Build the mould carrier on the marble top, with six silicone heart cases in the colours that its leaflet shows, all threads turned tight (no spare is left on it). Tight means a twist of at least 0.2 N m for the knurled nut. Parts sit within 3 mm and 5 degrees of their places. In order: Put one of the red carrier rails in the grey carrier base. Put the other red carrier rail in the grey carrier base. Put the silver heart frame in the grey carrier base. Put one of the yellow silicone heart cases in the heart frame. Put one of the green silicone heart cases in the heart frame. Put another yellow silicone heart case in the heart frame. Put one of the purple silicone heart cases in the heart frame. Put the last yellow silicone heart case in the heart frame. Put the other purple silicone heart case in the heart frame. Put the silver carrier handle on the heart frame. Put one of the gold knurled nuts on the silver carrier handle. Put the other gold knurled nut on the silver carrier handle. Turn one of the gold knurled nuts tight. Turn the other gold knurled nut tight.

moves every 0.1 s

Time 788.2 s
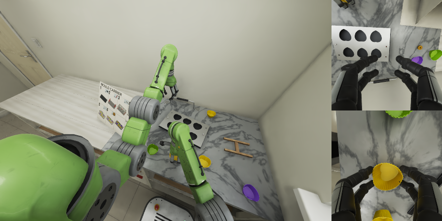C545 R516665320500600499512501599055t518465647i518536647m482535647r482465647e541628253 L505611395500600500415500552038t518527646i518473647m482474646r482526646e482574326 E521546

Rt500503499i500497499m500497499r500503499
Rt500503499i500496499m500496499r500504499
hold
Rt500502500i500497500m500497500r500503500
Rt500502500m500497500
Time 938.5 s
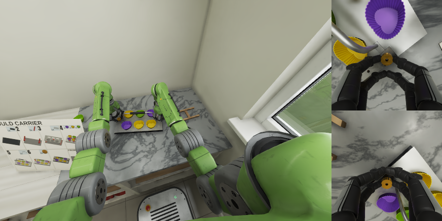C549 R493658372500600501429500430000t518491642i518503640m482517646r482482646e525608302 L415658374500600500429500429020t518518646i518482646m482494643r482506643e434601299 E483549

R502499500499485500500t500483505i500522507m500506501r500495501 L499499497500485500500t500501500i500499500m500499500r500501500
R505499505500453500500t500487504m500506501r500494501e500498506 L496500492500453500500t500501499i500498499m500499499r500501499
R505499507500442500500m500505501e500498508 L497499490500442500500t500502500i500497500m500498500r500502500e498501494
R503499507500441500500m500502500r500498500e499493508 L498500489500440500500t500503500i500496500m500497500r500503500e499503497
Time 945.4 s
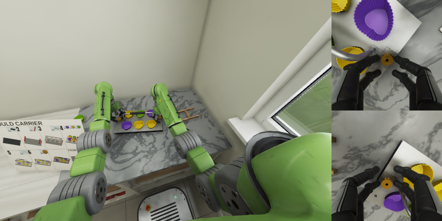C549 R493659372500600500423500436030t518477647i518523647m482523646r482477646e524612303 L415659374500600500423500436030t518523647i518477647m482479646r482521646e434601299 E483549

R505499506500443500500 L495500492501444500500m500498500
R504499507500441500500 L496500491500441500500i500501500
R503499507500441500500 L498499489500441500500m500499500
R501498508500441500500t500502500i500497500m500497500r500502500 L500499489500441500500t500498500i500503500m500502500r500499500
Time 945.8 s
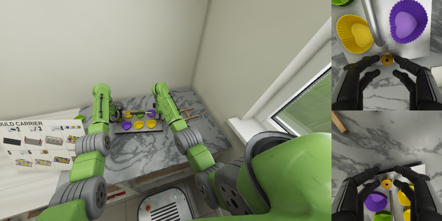C549 R494659375501600499494499400030t518477647i518523647m482523647r482477646e525608305 L414659371500600500493500400030t518523647i518477647m482477646r482522646e433602296 E483549

R499499507500441501500t500505500i500494500m500494500r500505500 L502499490500441500500t500495500i500506499m500504500r500496500
R497499507501441501500t500505500 L504499491500441500500t500495500m500505500
R495500506501441500500t500505500i500494500m500494500r500505500 L506499491500441500500t500495500i500505500m500505500r500496500
R494499505500443500500t500502499i500495498m500495498r500505498e495493505 L507499492500443499500t500501500i500499500m500505500r500496500e503498495
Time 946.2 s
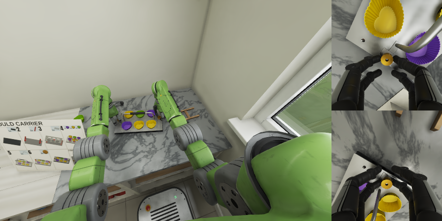C549 R493659378500600500570500428019t518483647i518517647m482519647r482480647e524603307 L415659368499600500569501428023t518519647i518481647m482482646r482518646e434601292 E483549

R496499502500462500500t500512495i500482492m500479491r500519492e496493506 L505499495500461499500r500496501e501501499
R498499500500484500500t500521489i500470483m500466481r500533483e499497503 Lt500487495i500519493m500516494r500485494e500499501
Rt500524486i500467479m500460475r500540476 L501499499500497500500t500473487i500537481m500532482r500468482
R501498499501502501500t500515492i500479488m500463479r500536480 L501499499500503500500t500464478i500547467m500541469r500459469
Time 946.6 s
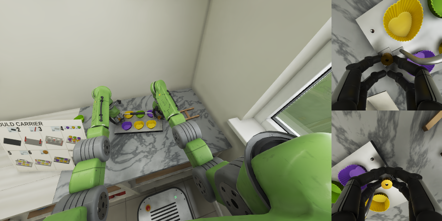C549 R492660379501600499590499456000t518493642i518503640m482517646r482482646e523602308 L416660367500600500590500456020t518518646i518482646m482495642r482506642e435601291 E483549

R503498497501521501500t500507496i500489494m500471486r500527487 L498499500500521500500t500467481i500544471m500530478r500470478
R506498495500543500500t500501499i500498499m500480492r500518493 L495498503500543500500t500469483i500543473m500528481r500472481
R506498493500557500500t500494502i500508503m500490497r500508497 L494498505501556500500i500543474r500472482
R505498491500559500500t500491503i500513505m500496499r500503499 L496498507501559500500t500469484
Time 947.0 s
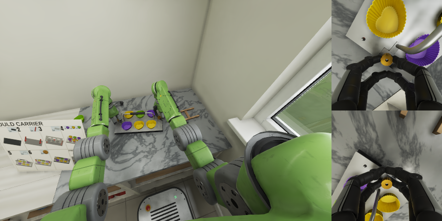C549 R493660378500600500566500425000t518491643i518503641m482517646r482482646e524605307 L415660368500600500566500425018t518517646i518482646m482496641r482505641e434602293 E483549

R504499490500559500500e502507495 L497498507501560501500i500542474
R502499490500559500500t500505498i500494497m500482492r500517493 L499498508500559501500
R500499490500559500500t500520490i500473484m500465481r500534482 L501498508500559500500t500470485i500541475m500526483r500474483
R498499490499559500500t500526485i500465476m500458472r500542474 L503498508500559500500t500476489i500534482m500521487r500479487
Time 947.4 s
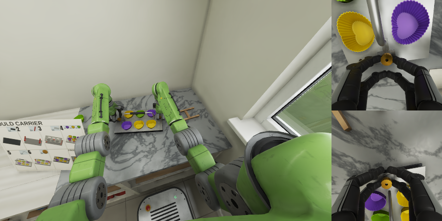C549 R494659374500600500479500402000t518492642i518504640m482517646r482482646e525609304 L414659372500600500478500402018t518517646i518482646m482496641r482505641e433601297 E483549

R496499491499560500500t500513493i500481488m500466481r500534482 L505498507501559500500t500490496i500514495m500509496r500491496
R495499492500557500500t500497501i500503501m500486494r500514495 L506498505501557500500t500500499i500499500m500500501r500500501
R497498495500538500500t500484504i500520507m500504500r500498500 L505499503500539500500t500500499i500499500m500499500r500501500
R499499497500516500500t500482505i500523508m500507501r500495501 Lt500501499i500499499m500499499r500501499
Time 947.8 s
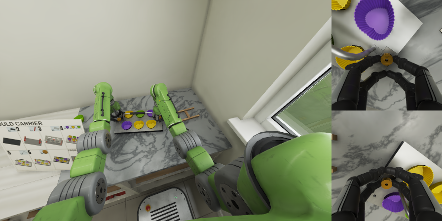C549 R493659371501600500421501439000t518491642i518504640m482517646r482481646e524613303 L415659374500600500420500439023t518519646i518480647m482494643r482507643e434602299 E483549

Rt500487504i500518506m500506501r500495501 Lt500501500i500499500m500499499r500501499
Ri500508502r500496501 L501499498t500503500i500497500m500497500r500503500
R501499499500498500500i500502500m500501500r500499500 L501499498500497500500i500497500
R503499502500480501500t500501500 L499499495500479500500i500498500m500498500
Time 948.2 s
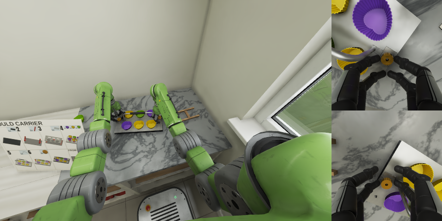C549 R492659371501600500418500443034t518475647i518524647m482523647r482476647e524613303 L416659375500600500418500443028t518522646i518478646m482491642r482510642e434601299 E483549

R506499504500458501500 L496498493500458500500m500491502r500508502e499503496
R506499506500444500500i500499500e502495503 L496499490500445500500m500489503r500510503e499503494
R504499507500441500500t500501500 L497499490500441500500m500489503r500510503
R502499508500441500500t500501500 L498500489500441500500m500493502r500507502
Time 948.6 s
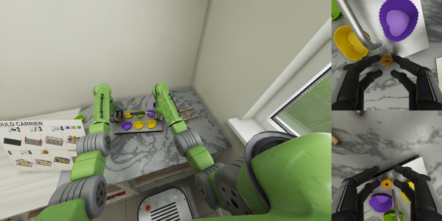C549 R494660374500600500472499404032t518476647i518524647m482523647r482477647e525612305 L414660372500600500472500404029t518523646i518477646m482481645r482519645e433603297 E483549

R501500507501441500500t500503500i500497500m500498500r500502500 L500499490500441500500t500499501i500501501m500499502r500501502
R499499507501441501500t500505500i500495500m500495500r500505500 L502499490500441500500t500496500i500504500m500502501r500497501
R497499507501441500500t500505500i500495500m500495500 L504499490500440500500t500496500i500505500m500504500
R496498507501441500500t500505500i500495500m500495500r500505500 L506499491500441500500t500495500i500506500m500505500r500495500
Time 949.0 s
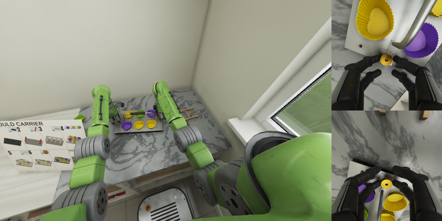C549 R494660378500600500553500415023t518481647i518520647m482520647r482480647e524607307 L415659368500600500553500415024t518520646i518479647m482481646r482519647e434602293 E483549

R494499505501443500500t500501500i500499500m500498500r500501500 L507499493500443500500t500496500i500501500m500505500r500496500
R496499502500462500500t500508496i500488495m500487495r500512495 L505499495500462500500t500498500i500500499e502499498
R498499500500484500500t500518492i500474487m500472487r500528487 L502499497500484500500t500489495i500519492m500515493r500484493
Rt500526486i500463478m500460476r500540477e500489500 L501499498500497500500t500477488i500537481m500531482r500468482
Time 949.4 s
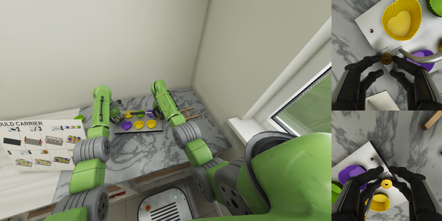C549 R492659379500600499589499455001t518491643i518507642m482518646r482481646e523603309 L416659367499600500589501455021t518517646i518480646m482488645r482512645e435601291 E483549

R501498499501503501500t500521487i500471480m500458473r500542473e501490500 L500499499500502500500t500470483i500544473m500536475r500463475e500500502
R504498497501521501500t500513492i500481488m500464479r500535480 L498499501500521500500t500472485i500542475m500527482r500472481
R507498495500543500500t500506496i500491495m500472486r500527487 L496498503500543500500t500472485m500527483r500473482
R507498494500557500500t500500499i500499500m500482493r500518493 L495498505500556500500i500541477r500474483
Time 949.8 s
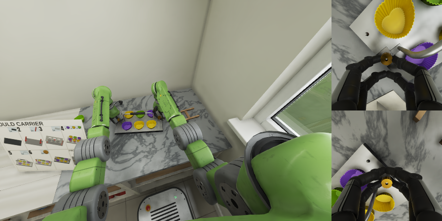C549 R493660378500600500574500433000t518492642i518503640m482517646r482482646e524603307 L415660367500600500573500432018t518516646i518482646m482495641r482505642e435602292 E483549

R507498493500561500500t500493502i500509504m500492498r500508498 L496498507500559500500t500473486i500540477m500526484
R506498492500561500500t500490503i500514505m500497499r500503499 L498498507500560500500i500539478m500525484r500475484
R503499490499560500500t500495502i500507503m500490497r500508497 L500498508501560500500t500474487m500525485
R502500490499560500500t500511495i500485492m500474488r500526488 L502498508501560500500i500538479m500524485r500476485
